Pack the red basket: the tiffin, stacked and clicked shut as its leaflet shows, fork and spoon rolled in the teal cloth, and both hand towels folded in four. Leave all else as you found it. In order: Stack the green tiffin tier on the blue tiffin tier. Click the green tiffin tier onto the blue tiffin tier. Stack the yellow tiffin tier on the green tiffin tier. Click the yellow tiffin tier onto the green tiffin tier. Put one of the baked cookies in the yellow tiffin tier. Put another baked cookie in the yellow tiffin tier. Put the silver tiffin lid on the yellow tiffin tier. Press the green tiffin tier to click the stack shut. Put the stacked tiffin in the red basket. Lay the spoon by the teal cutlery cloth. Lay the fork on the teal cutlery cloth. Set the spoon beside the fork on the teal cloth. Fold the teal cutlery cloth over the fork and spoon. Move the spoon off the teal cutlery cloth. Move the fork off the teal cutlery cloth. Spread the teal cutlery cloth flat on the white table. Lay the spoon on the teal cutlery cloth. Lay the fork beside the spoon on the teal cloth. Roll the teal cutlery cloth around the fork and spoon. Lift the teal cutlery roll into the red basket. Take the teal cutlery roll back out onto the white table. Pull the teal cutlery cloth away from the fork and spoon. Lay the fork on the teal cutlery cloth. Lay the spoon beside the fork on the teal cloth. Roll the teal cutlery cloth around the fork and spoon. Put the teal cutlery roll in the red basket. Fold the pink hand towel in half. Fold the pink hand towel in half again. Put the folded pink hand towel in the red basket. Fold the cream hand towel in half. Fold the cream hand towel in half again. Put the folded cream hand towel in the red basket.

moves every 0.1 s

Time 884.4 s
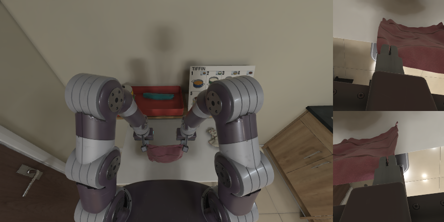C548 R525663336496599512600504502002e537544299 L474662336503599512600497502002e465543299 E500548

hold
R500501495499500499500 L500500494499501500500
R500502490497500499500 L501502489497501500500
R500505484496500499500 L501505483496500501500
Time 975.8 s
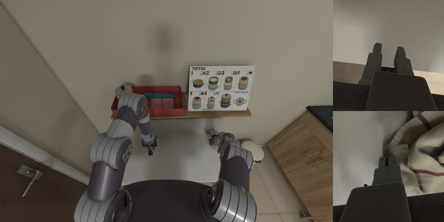C548 R597750381493595530597500522002e580645320 L475704347502600507600498501023e471580328 E500548

R503500500500500500495
hold
hold
hold
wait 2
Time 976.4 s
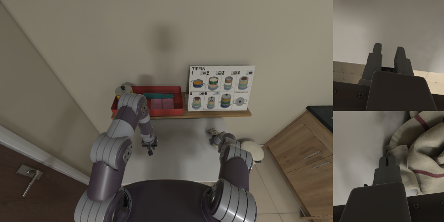C548 R599750382493595530597500522002e581646320 L475704347502600507600498501023e471580328 E500548

R497493496500502497500
R493486491499505495500
R488476487499508492500
R484469483498509490500
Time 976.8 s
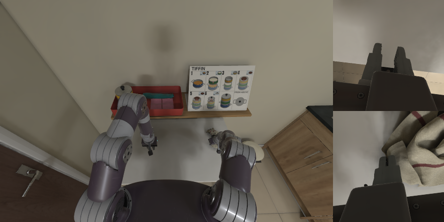C548 R596745378501596529599494516002e578635322 L475704347501600506600498501023e470580328 E500548

R480463482498507493500
R478463482497504498500
R479464482496502501500
R479465483496502502500
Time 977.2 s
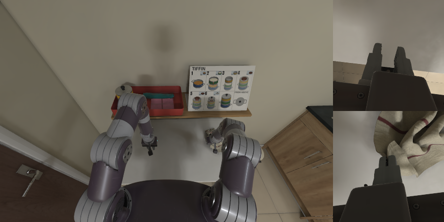C548 R589731371509596526599488509002e574613327 L475704347502600506600498501023e471580328 E500548

R479465483496502502500
R478464483496502502500
R477464483495502502500
R476464484496502503500
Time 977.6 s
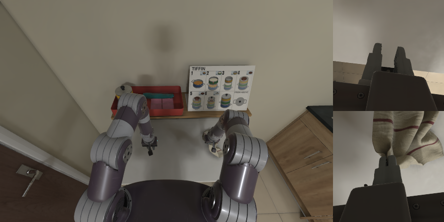C548 R580716364507598520599492507002e568597325 L475704347502600506600498501023e471580328 E500548

R476465485496501503500
R475466486496501502500
R474466487497502502500
R473467487497502502500
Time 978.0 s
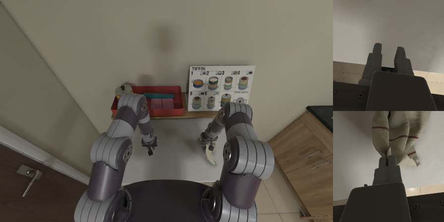C548 R570702359504599516600495505002e562582321 L475704347502600506600498501023e471580328 E500548

R472467487497502502500
R472467487497501502500
R471467488497501502500
R471467489497502502500
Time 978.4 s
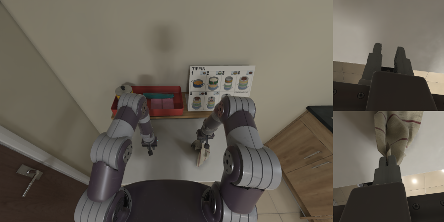C548 R559689354502599513600497504002e555570315 L475704347502600507600498501023e471580328 E500548

R471468489497502502500
R471468489
R471468490498501502500
R471468491499501502500
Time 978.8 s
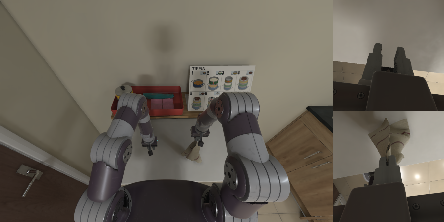C548 R547676349501599510600499502002e548560307 L475704347502600507600498501023e471580328 E500548

R470468491
R470467492500500502500
R470468492500500502500
R471469492
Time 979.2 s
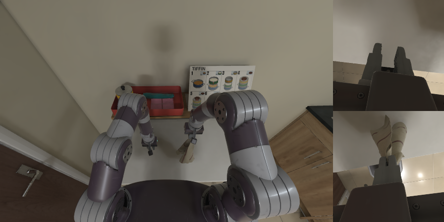C548 R537665346499599510600501501002e543552297 L475704347502600507600498501023e471580328 E500548

R475474493500500501500
R482481495
R490490497
hold
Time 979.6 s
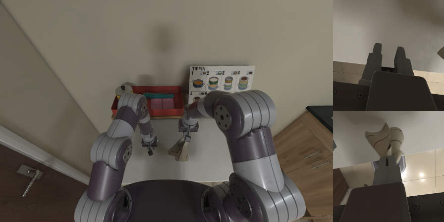C548 R528655344498599510600502502002e541548292 L475704348502600507600498501023e471580328 E500548

hold
hold
R500498499
hold
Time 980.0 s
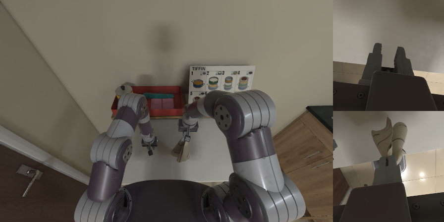C548 R528655344498599510600502501002e541548292 L475704347502600507600498501023e471580328 E500548

hold
hold
hold
hold
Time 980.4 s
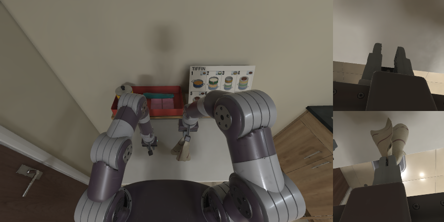C548 R528655344498599510600502502002e541548292 L475704347502600507600498501023e471580328 E500548

hold
hold
hold
hold
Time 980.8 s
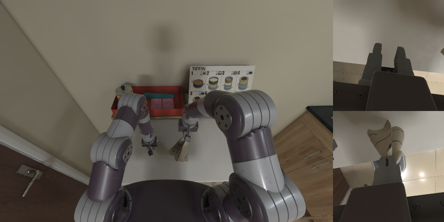C548 R528655344498599510600502502002e541548292 L475704347502600507600498501023e471580328 E500548

hold
hold
hold
hold
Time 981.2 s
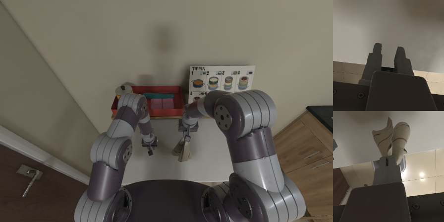C548 R528655344498599510600502502002e541548292 L475704347502600507600498501023e471580328 E500548

hold
hold
hold
hold
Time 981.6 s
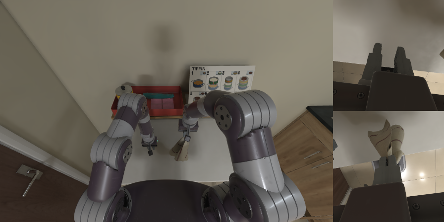C548 R528655344498599510600502502002e541548292 L475704347502600507600498501023e471580328 E500548

hold
hold
hold
hold
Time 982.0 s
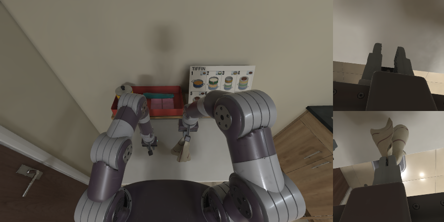C548 R528655344498599510600502502002e541548292 L475704347502600507600498501023e471580328 E500548

hold
hold
hold
hold
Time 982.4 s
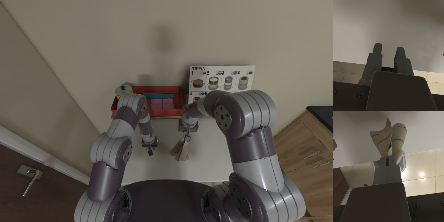C548 R528655344498599510600502502002e541548292 L475704347502600507600498501023e471580328 E500548

hold
hold
hold
hold
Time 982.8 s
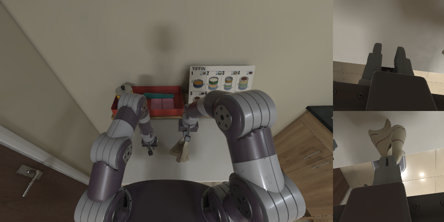C548 R528655344498599510600502502002e541548292 L475704347502600507600498501023e471580328 E500548

hold
hold
hold
hold
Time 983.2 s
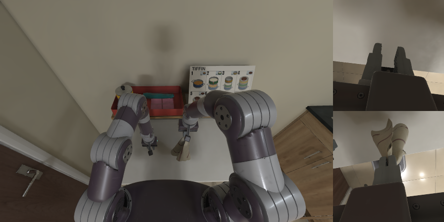C548 R528655344498599510600502502002e541548292 L475704347502600507600498501023e471580328 E500548

hold
hold
hold
hold
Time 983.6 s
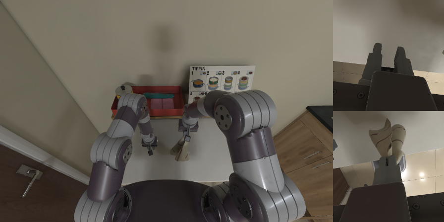C548 R528655344498599510600502502002e541548292 L475704347502600507600498501023e471580328 E500548

hold
hold
hold
hold
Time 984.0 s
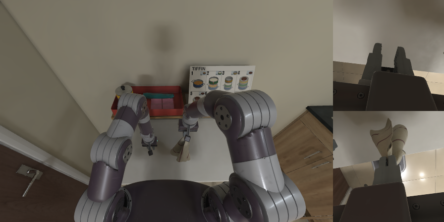C548 R528655344498599510600502502002e541548292 L475704347502600507600498501023e471580328 E500548

hold
hold
hold
hold
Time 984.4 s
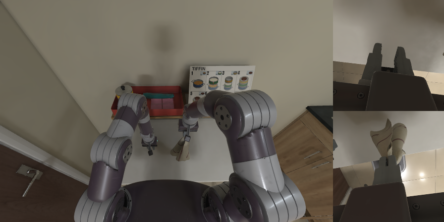C548 R528655344498599510600502502002e541548292 L475704347502600507600498501023e471580328 E500548

hold
hold
hold
hold
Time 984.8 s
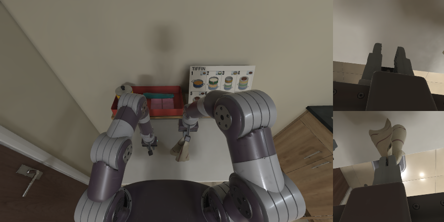C548 R528655344498599510600502502002e541548292 L475704347502600507600498501023e471580328 E500548

hold
hold
hold
hold
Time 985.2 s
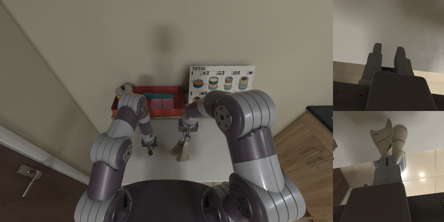C548 R528655344498599510600502502002e541548292 L475704347502600507600498501023e471580328 E500548

hold
hold
hold
hold
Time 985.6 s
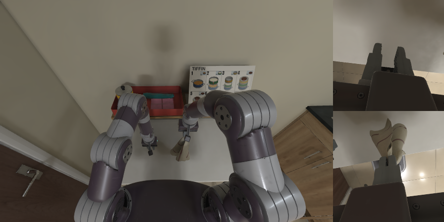C548 R528655344498599510600502502002e541548292 L475704347502600507600498501023e471580328 E500548

hold
hold
hold
hold
L500499499501503500503
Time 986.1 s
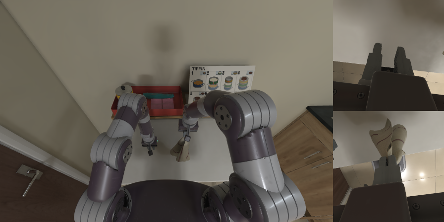C548 R528655344498599510600502502002e541548292 L475704347502600507600498501023e471580328 E500548

L501500499502508499504
L501501498503513499500
L501502498504517498500
L501502499504518498500
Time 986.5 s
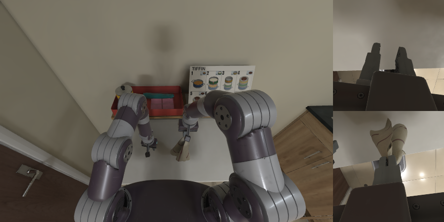C548 R528655344498599510600502502002e541548292 L476705347504599511598498481027e471580329 E500548

L502502499504518498504
L502502499504518498500
L502502498504518498500e480525426
L502503498504519499500
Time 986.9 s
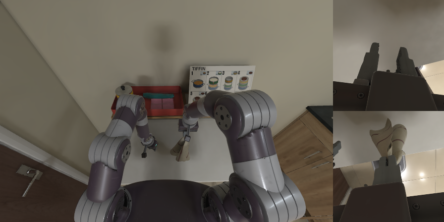C548 R528655344498599510600502502002e541548292 L479706348512598513592494460031e469581328 E500548

L497504497506522501504e485519445
L492507496508526503500
L492507495509527502500e487516467
L498505495506522498500
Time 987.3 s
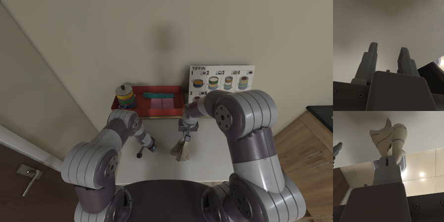C548 R528654344498599510600502502002e541548292 L478707348516597518575500434035e465587314 E500548

L503504498503519495504
L504505500503518494500e490508505
L504504499503517493500
L504503499503517492500
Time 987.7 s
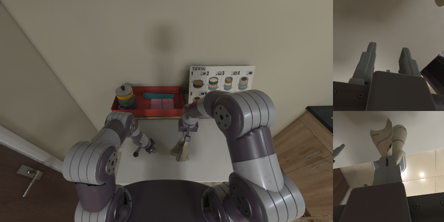C548 R528656344498599510600502502002e541548292 L479710348529594517555498417039e460590314 E500548

L504503499503517492503
L504504500503517492500
L504504501504517492500e489512511
L504504501504517492500
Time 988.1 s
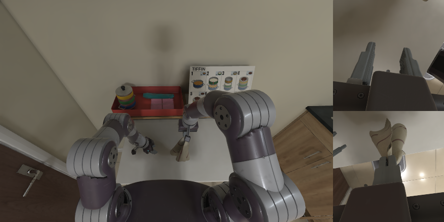C548 R528656344498599510600502502002e541548292 L481712349543589512532497405042e456595318 E500548

L504504502503516492503e490513512
R500500499 L503505502503516492500e490514513
L503504501503516493500e491514513
L503503501503513494500
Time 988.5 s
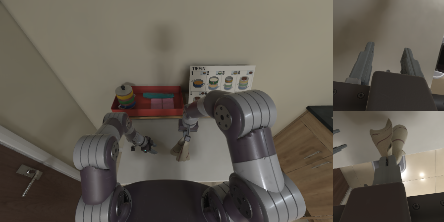C548 R528655344498599510600502502002e541547292 L482713350554584504509499400045e452600323 E500548

L503502501502510495500
L502501500e497507502
hold
L500499499500500500500
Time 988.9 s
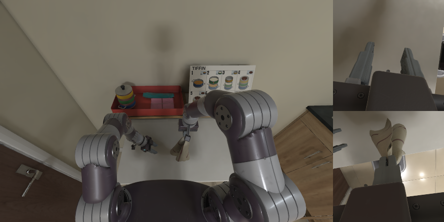C548 R528654344498599510600502502002e541547291 L483714350557582501502500400045e451602324 E500548

hold
hold
hold
hold
